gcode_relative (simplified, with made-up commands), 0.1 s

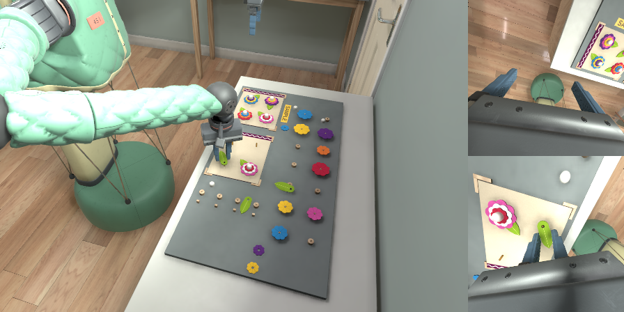R 666 -353 37, 0 0 -100, -91 -42 0, 23. L 668 177 208, 0 0 -100, 0 -100 0, 110. Camera 839 -1006 739, -14 68 -72, 98 21 0

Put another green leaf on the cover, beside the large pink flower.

T1 G91 G1 X0.2 Y0.0 Z-2.3 A0.0 B0.0 C0.0 S22.0
